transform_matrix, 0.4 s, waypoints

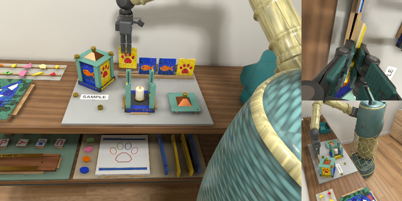R 877 -243 1030, 0 0 -100, -74 67 0, 6. Camera 102 356 1512, 53 -56 -64, -68 -73 7
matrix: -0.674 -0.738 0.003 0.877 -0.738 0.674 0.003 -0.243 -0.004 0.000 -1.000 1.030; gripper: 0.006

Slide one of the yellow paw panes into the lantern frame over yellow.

matrix: -0.968 -0.250 -0.003 0.833 -0.250 0.968 -0.002 -0.211 0.003 -0.002 -1.000 1.114; gripper: 0.000
